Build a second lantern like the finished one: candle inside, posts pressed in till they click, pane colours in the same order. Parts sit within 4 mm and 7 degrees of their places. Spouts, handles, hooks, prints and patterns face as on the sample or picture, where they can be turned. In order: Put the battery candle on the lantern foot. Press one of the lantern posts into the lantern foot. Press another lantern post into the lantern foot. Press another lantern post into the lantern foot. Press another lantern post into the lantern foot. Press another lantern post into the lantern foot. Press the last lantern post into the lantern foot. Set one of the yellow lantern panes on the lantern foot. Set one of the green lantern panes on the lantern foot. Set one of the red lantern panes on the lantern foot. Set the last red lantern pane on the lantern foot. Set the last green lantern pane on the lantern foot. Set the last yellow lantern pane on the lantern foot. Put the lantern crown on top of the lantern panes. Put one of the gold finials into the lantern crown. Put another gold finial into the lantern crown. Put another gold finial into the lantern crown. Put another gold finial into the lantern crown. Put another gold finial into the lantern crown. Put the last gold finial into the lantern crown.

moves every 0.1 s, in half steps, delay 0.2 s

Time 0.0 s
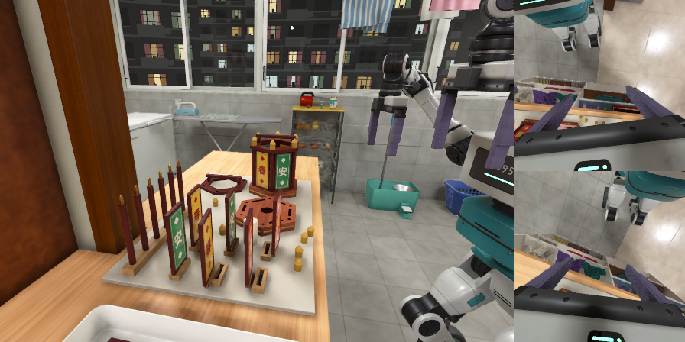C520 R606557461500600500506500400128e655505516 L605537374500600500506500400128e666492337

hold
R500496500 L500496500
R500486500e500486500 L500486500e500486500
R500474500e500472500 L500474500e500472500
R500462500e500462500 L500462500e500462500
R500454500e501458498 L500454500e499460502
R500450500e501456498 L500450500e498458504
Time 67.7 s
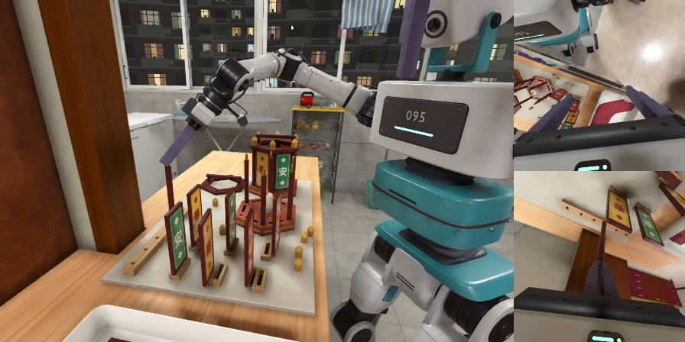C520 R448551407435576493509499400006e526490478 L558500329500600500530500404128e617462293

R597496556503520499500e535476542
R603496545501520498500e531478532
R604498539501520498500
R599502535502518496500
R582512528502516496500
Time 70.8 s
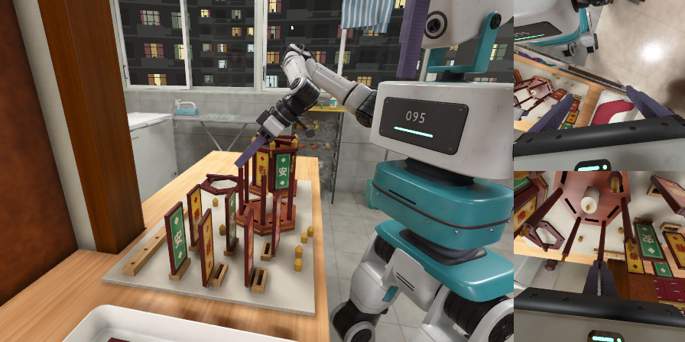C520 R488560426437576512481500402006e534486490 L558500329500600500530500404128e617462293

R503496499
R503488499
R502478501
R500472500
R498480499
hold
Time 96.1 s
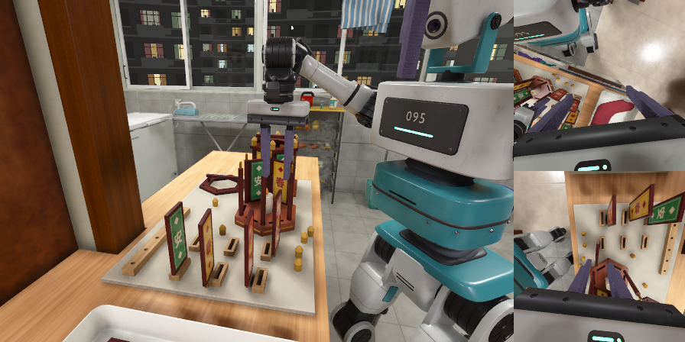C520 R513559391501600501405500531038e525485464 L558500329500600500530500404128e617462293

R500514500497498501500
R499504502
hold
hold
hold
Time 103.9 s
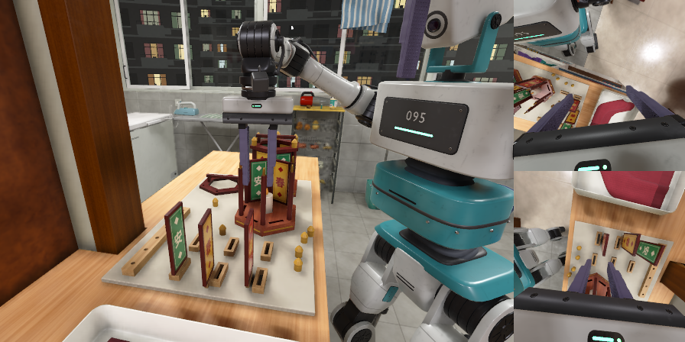C520 R501554372501600501401501513038e524488445 L558500329499600500530500404128e617462293

R488536480
R494524495499498502500
R497512501
hold
hold
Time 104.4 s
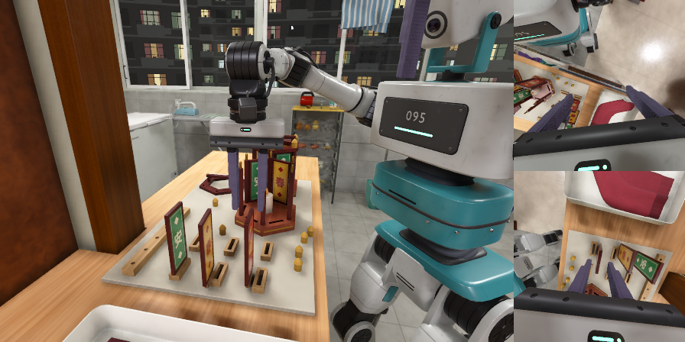C520 R497563364500600500401500512038e523494434 L558500329500600500530500404128e617462293

hold
hold
hold
hold
hold
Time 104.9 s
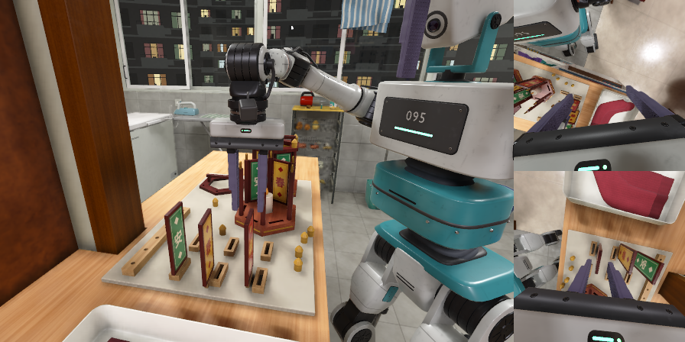C520 R497563364500600500401500512038e523494435 L558500329500600500530500404128e617462293

R500502500
R500512500500502500500
R502526501500504500500
R502538501500504500500
R502542501
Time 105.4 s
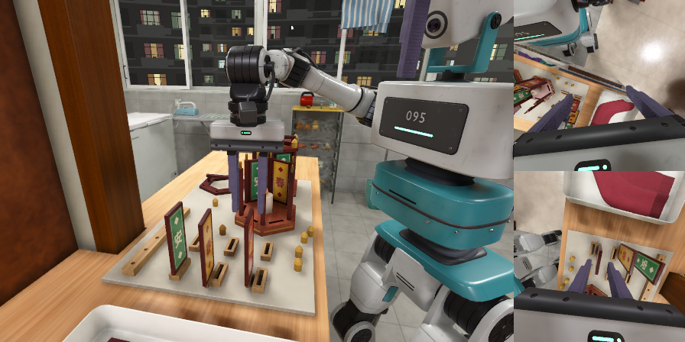C520 R497565364500600500401500513038e523495435 L558500329500600500530500404128e617462293

R502534501499502502500
R500522500
R500510500500500500500
hold
hold
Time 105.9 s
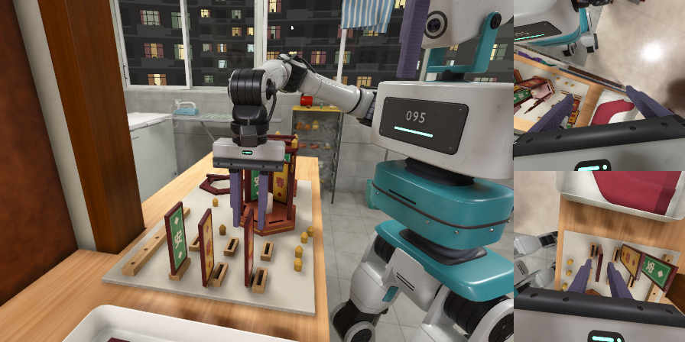C520 R497573365500600500401500515038e521498436 L558500329500600500530500404128e617462293

R501500498500500500462
hold
R500500500
hold
hold
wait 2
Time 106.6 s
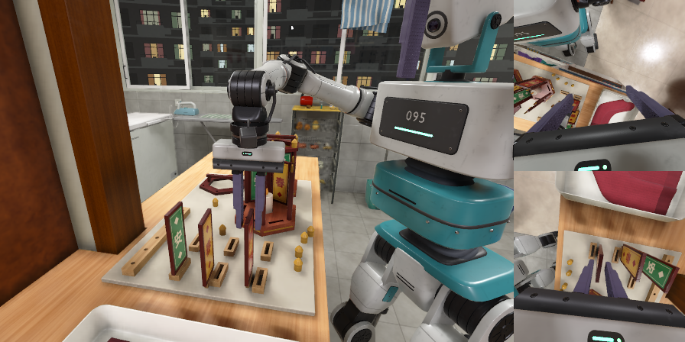C520 R497573365500600500401500515008e521498435 L558500329500600500530500404128e617462293

hold
R500498500
R500484500
R498468504
R491458518
R483456538e502474530
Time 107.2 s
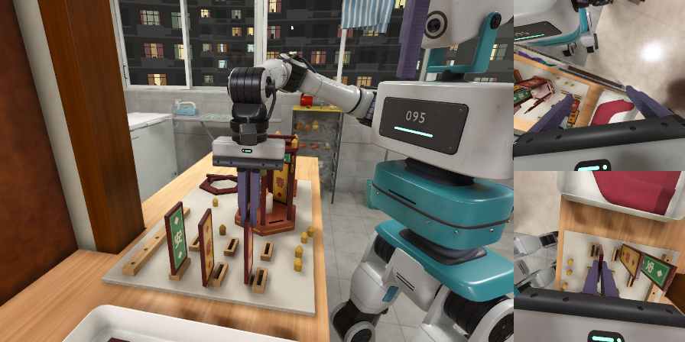C520 R497571365500600500401500515007e521498435 L558500329500600500530500404128e617462293

R470464563e498478553
R460476587e493488571
R455488598501502498500e494496578
R454492600
R455492598
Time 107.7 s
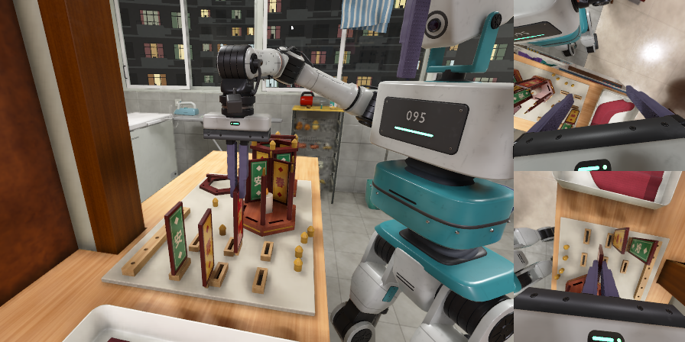C520 R490562381500600500401500515007e521493447 L558500329500600500530500404128e617462293

R456492599
R463490600
R468490603
R479490604
R495492603500502500500e525498578
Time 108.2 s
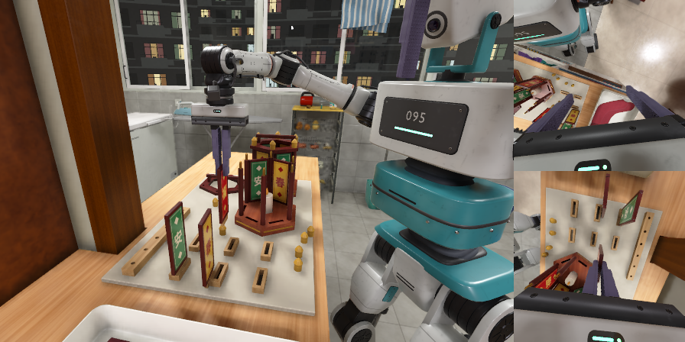C520 R478559411500600500401500515007e522494471 L558500329500600500530500404128e617462293

R521496596
R543498583
R547512562
R536524543
R520528523
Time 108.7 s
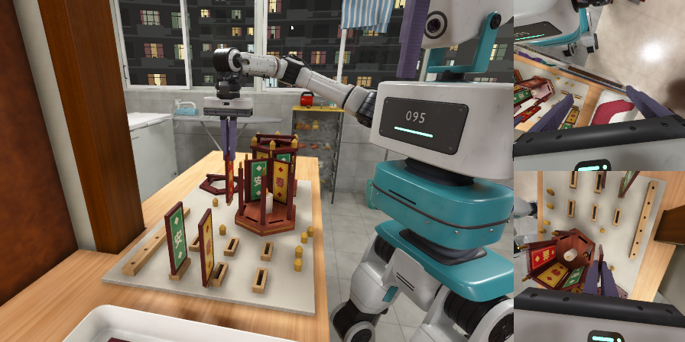C520 R482558433499600499401499516007e529495490 L558500329500600500530500404128e617462293

R507522508
R500514500
R499506497
hold
R500500500
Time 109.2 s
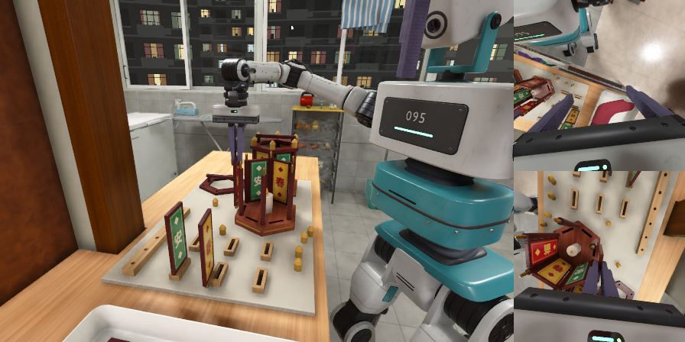C520 R486564437500600500401500516007e532498497 L558500329500600500530500404128e617462293

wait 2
R512502499
R523502498
R526502497
R520502497
R510504498
